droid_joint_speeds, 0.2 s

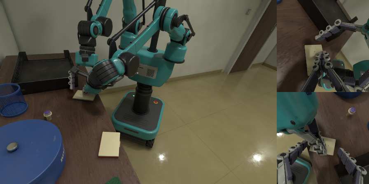R joints 2 34 137 7 69 -18, 647 -166 39, 36 10 -93, 27 -96 0, 104. L joints -15 70 113 44 102 -45, 641 -169 31, -38 -59 -71, -78 -21 59, 0. Torso joints 75. Camera 1098 168 435, -80 -16 -58, -29 95 14

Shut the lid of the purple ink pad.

[0.00, -0.07, -0.07, 0.00, -0.01, 0.00, 0.10, 0.03, -0.13, -0.12, -0.03, -0.09, -0.09, 1.00, 0.000]
